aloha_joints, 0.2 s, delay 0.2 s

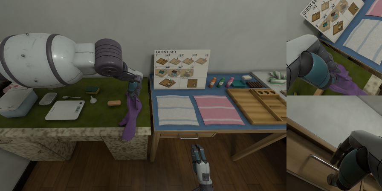R joints 6 45 -39 96 -120 -73 148, 465 -312 657, 97 1 -24, 24 0 97, 26, tips 21 35 153, 30 81 154, 5 81 154. L joints 117 46 -91 128 61 -73 60, 605 43 999, -7 5 -100, -89 44 9, 0, tips 19 -47 153, 30 -62 155, 5 -63 155. Torso joints 439. Base. Head 0 46. Camera 216 0 1395, 70 0 -72, 0 -100 0
[2.039, 0.808, -1.589, 2.234, 1.072, -1.265, 1.042, 0.00, 0.019, -0.047, 0.153, 0.030, -0.062, 0.155, 0.005, -0.063, 0.155, 0.101, 0.788, -0.672, 1.669, -2.088, -1.266, 2.589, 0.22, 0.021, 0.035, 0.153, 0.030, 0.081, 0.154, 0.005, 0.081, 0.154, 0.439, 0.000, 0.000, 0.000, -0.002, 0.800]

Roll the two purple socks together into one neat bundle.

[2.072, 0.802, -1.548, 2.288, 1.215, -1.266, 0.905, 0.00, 0.026, -0.080, 0.139, 0.028, -0.039, 0.144, 0.006, -0.051, 0.148, 0.101, 0.788, -0.672, 1.670, -2.088, -1.266, 2.589, 0.22, 0.022, 0.035, 0.153, 0.030, 0.082, 0.154, 0.006, 0.082, 0.155, 0.439, 0.000, 0.000, 0.000, -0.001, 0.800]
